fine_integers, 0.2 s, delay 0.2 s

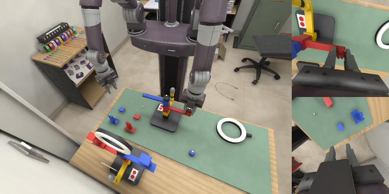R 434 -188 197, -1 0 -100, 93 -38 -1, 33. L 400 249 158, 8 -2 -100, 2 100 -2, 26. Base. Camera 806 265 765, -53 -33 -78, -41 90 -11
43383,-18815,19669,-26031,-17525,109,3345,39984,24855,15769,325,30614,-361,2646,0,0,0

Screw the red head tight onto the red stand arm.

43384,-18811,19663,-26037,-17530,106,3345,39987,24850,15818,13924,27203,155,46,1,11,-2
